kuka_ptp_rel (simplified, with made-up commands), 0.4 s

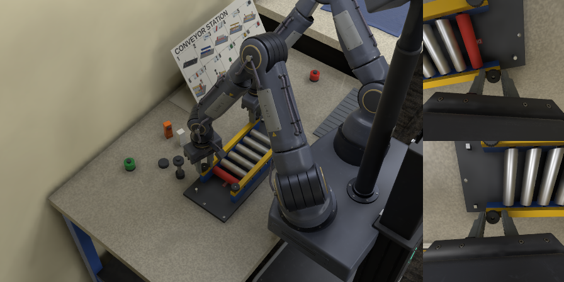R joints -2 48 15 110 -51 40 -127, 421 -97 86, 0 0 -100, -9 100 0, 31. L joints -42 56 -51 113 40 32 135, 418 172 85, 0 0 -100, 27 96 0, 31. Torso joints 581. Base. Camera -293 905 1447, 43 -47 -77, -76 -65 -3

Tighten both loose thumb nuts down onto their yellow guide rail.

R: PTP_REL {A1 0.00, A2 -0.11, A3 -0.02, A4 0.11, A5 0.01, A6 -0.03, A7 0.00}
R: GRIP(16.2)
L: GRIP(16.3)
